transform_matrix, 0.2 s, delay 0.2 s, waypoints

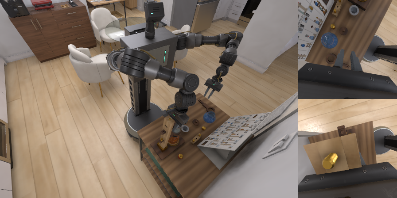R 558 -157 291, 2 -18 -98, -100 -8 0, 36. L 461 263 205, 11 -36 -93, -94 -33 1, 21. Base. Camera 795 -466 953, -54 34 -77, 52 86 2
right matrix: 0.075 -0.997 0.017 0.558 -0.981 -0.077 -0.176 -0.157 0.177 -0.004 -0.984 0.291; gripper: 0.036
left matrix: 0.310 -0.944 0.114 0.461 -0.874 -0.330 -0.356 0.263 0.374 0.011 -0.927 0.205; gripper: 0.021
base: 0.000 0.000 0.000

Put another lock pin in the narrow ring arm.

right matrix: 0.083 -0.996 0.014 0.557 -0.979 -0.085 -0.184 -0.155 0.184 0.002 -0.983 0.291; gripper: 0.045
left matrix: 0.310 -0.944 0.114 0.461 -0.874 -0.330 -0.356 0.263 0.374 0.010 -0.927 0.205
base: 0.000 0.000 0.001
